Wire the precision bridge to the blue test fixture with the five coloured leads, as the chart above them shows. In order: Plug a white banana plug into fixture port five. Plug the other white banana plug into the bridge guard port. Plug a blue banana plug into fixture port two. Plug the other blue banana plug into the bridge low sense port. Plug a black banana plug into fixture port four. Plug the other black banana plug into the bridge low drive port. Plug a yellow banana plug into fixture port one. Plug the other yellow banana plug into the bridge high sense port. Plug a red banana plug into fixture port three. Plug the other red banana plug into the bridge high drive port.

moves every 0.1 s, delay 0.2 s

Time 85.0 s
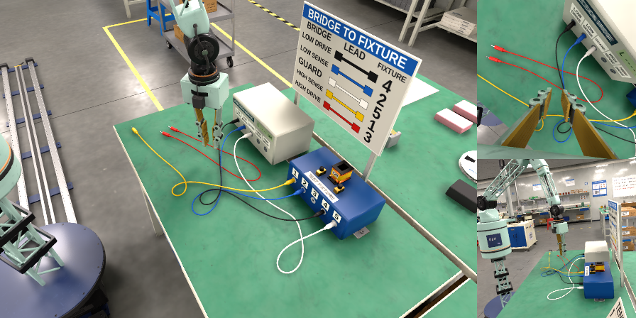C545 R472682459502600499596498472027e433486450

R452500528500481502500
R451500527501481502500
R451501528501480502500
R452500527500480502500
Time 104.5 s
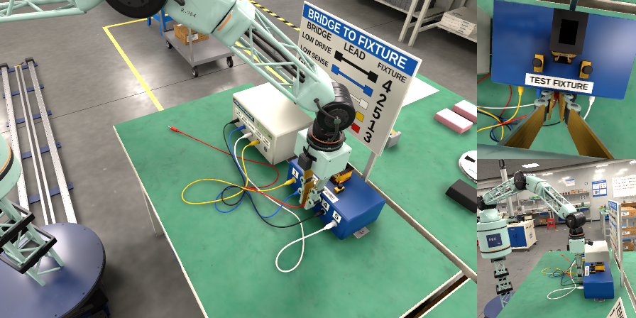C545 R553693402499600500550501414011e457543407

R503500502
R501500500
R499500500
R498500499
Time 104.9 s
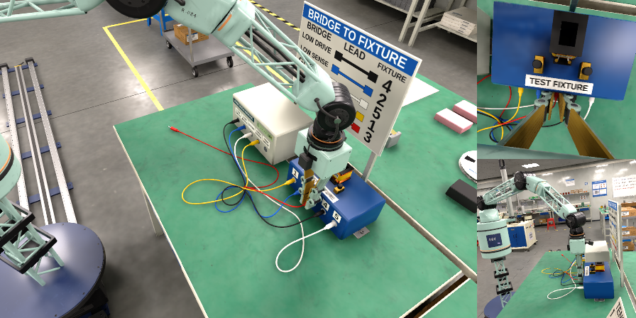C545 R553693402500600500550500413011e456542407

hold
hold
R498500500500500500516
hold
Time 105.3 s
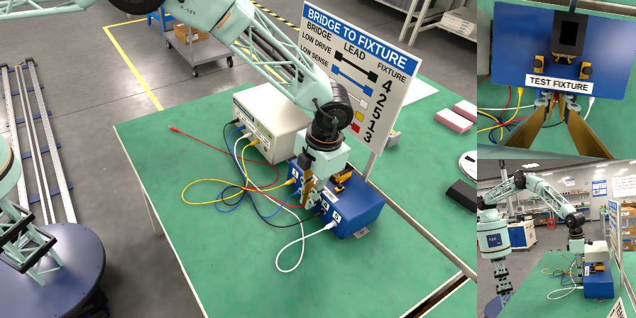C545 R553693402500600500550500413011e456541407

hold
hold
hold
hold
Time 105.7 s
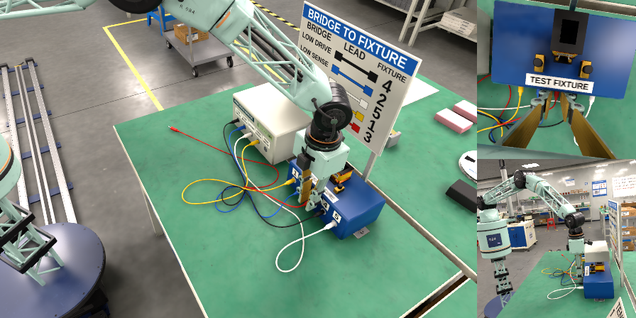C545 R552693402500600500550500413027e456540407

R500499500
R499491499
R496481498
R487473492
R476471487
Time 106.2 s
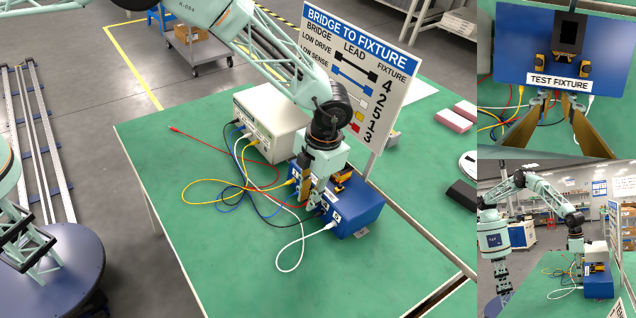C545 R552690401501600500550500413027e455536406

R465479487500499501500
R458487492500497502500
R455496508500492502500
R454498524500487502500
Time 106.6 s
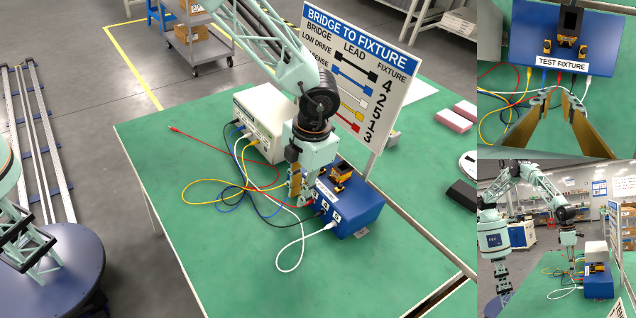C545 R539681397502600500552499414027e450517403

R456499537500481502500
R459500541499477502500
R461500542499476503500
R461500544500475503500
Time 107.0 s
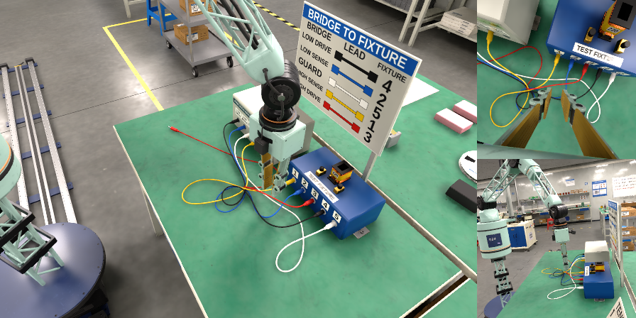C545 R520681409502600500571498430027e446503411

R461501544501475503500
R461502543501475502500
R461501543500475502500
R461501543500475502500
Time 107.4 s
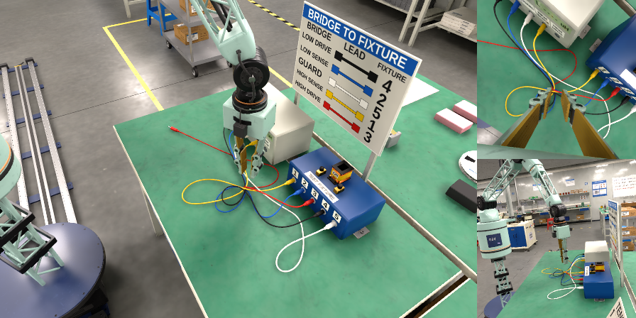C545 R504681427502600500591498459027e442495423

R462500543500476502500
R461501543501476502500
R461501543501476502500
R462501543501475502500
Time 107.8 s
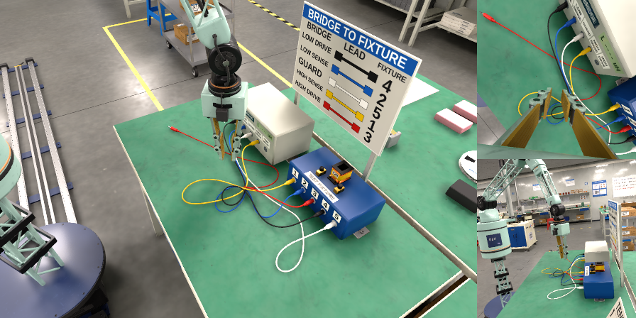C545 R487681444502600499600498493027e437489437

R462501543500475502500
R461501543500475502500
R461501542501476502500
R461500542501476502500
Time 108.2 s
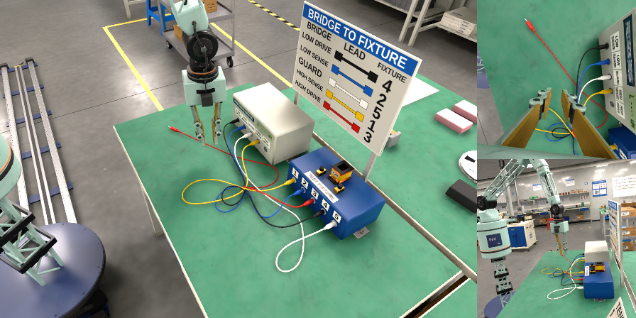C545 R471681462501600499596499529027e432486452

R462501542501476502500
R462501543501476501500
R461501542501476501500
R462501542501476501500
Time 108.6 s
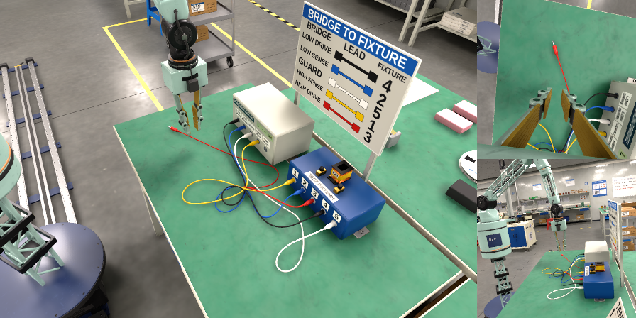C545 R455682479501600499580499561027e425483468

R462504542500480502500
R464507539500484502500
R471511532501490501500
R480513522501496501500
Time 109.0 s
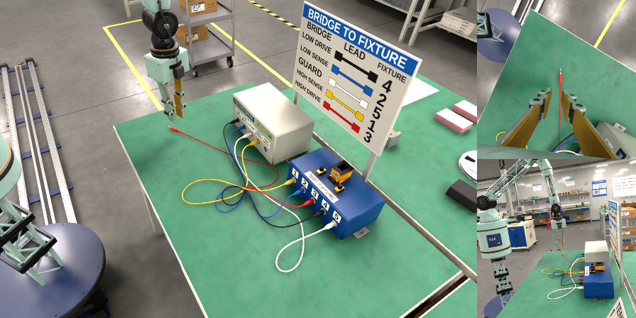C545 R439683496501600499558500581027e417483485

R490512511
R496508505
R499504501
hold
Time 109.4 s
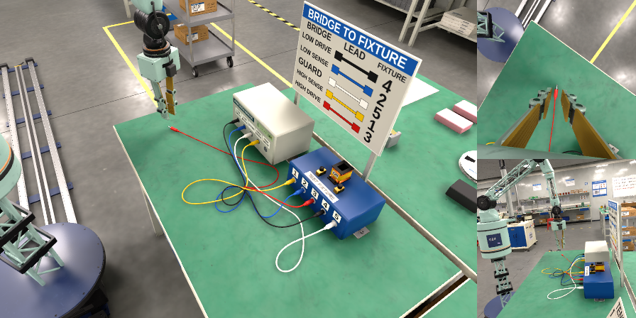C545 R433687503500600499555500584027e415487492

hold
hold
R503506498
R506512496
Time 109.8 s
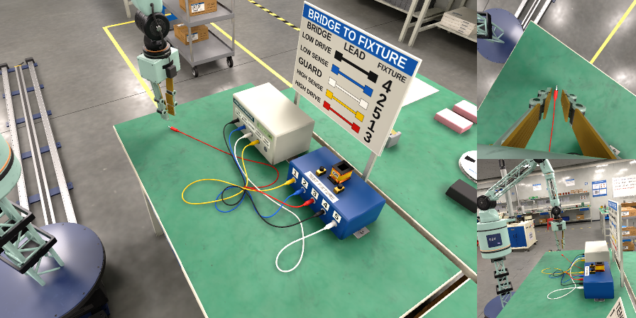C545 R433688503500600500555500583027e415487491

R510521493
R512525492
R509527493
R507523496
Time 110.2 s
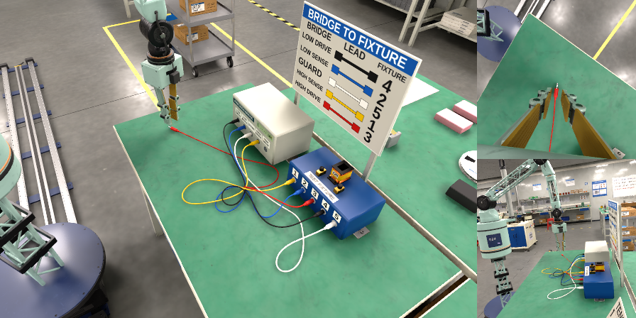C545 R436695500499600500555501583027e421495490

R503516498
R501508499
R500503500
R500501500
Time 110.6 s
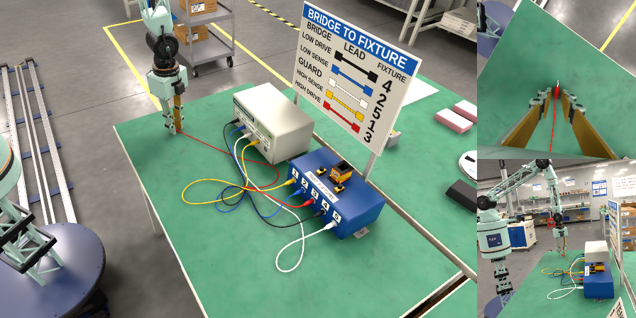C545 R438703499499600500555501583027e424501491

hold
R500500500500500500472
hold
hold
hold
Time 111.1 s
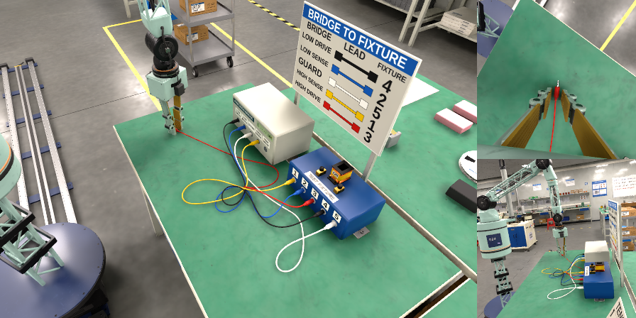C545 R438703499500600500555500583027e424502491

hold
hold
hold
hold
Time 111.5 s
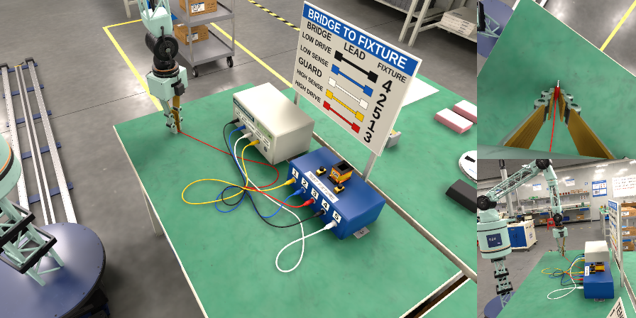C545 R438703499500600500555500583011e424502491

R500491500
R500481499500501500500
R503468497500505500500
R509463493500510500500
R518468486500518501500
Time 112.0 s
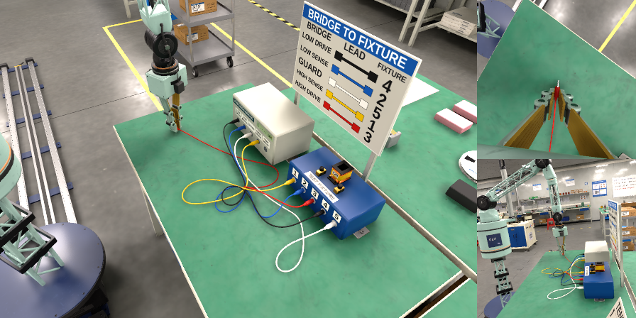C545 R438698499500600500556500583011e422495489

R527477480500526501500
R533489476500531501500
R535495474499531501500
R535499473499531500500
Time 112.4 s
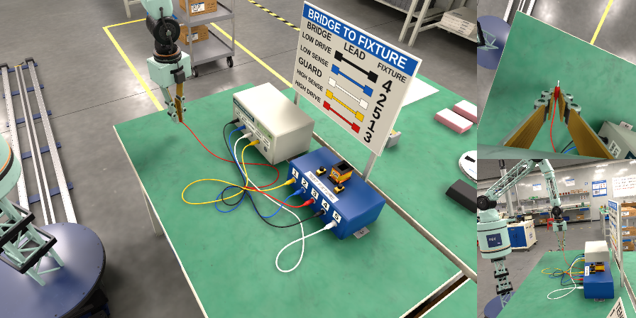C545 R447686493500600501578499562011e423486478

R535500473499531499500
R535501473499531498500
R535501474499530498500
R535501473499531499500
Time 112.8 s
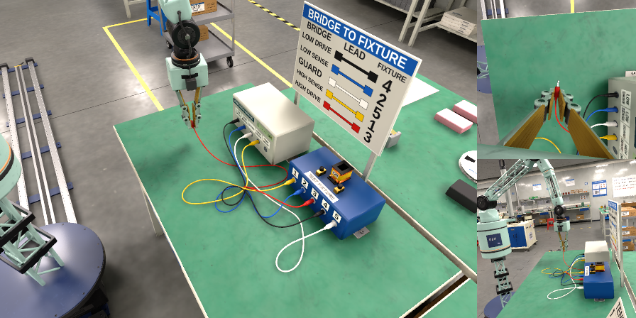C545 R462685482499600501598501521011e429489466

R535500473499531499500
R535501474500531499500
R535501474499531499500
R535500473499531498500
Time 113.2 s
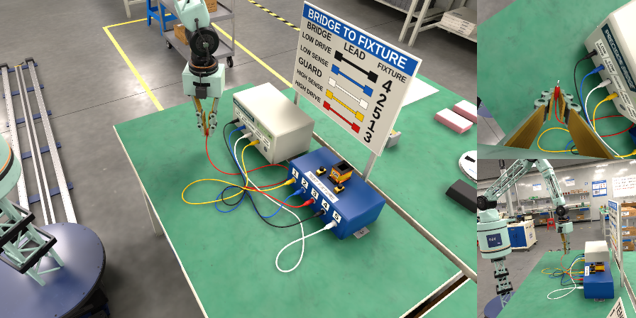C545 R477685471499600500597501476011e435492456

R535500474499530498500
R535501474499530498500
R536503476499530499500
R539508480500526499500
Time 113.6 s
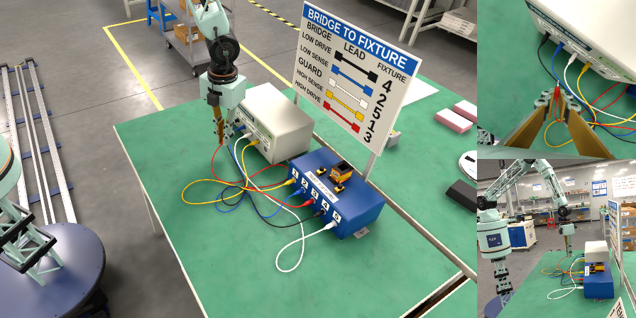C545 R491685460499600500577501436011e439497447

R542512487500519498500
R536516497499510498500
R526516505
R514512507
